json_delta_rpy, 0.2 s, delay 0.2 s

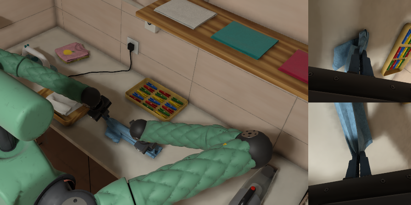R 656 -67 87, 44 0 -90, 90 -1 44, 5. L 658 215 87, 45 0 -90, 90 0 45, 4. Base. Camera -229 -648 1340, 61 41 -68, 62 -78 8

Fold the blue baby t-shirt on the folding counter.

{"right": {"position": {"x": -12.3, "y": 0.1, "z": -10.1}, "rotation": {"roll": 0.0, "pitch": -3.7, "yaw": 0.0}, "grip": 0.00}, "left": {"position": {"x": -12.1, "y": 0.0, "z": -10.4}, "rotation": {"roll": 0.0, "pitch": -3.6, "yaw": 0.0}, "grip": 0.00}}
